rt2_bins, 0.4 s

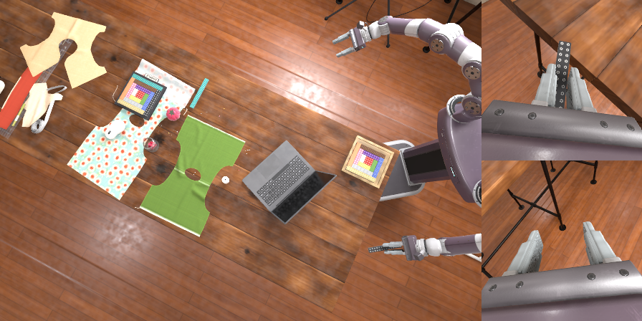R 476 -626 924, 83 2 -56, 3 -100 0, 62. L 478 351 919, 78 -1 -63, -1 -100 0, 20. Base. Camera 1076 33 2226, -2 -15 -99, -98 18 -1

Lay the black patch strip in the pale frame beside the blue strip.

0 128 128 128 128 128 128 87 128 128 128 128 128 128 255 124 80 141
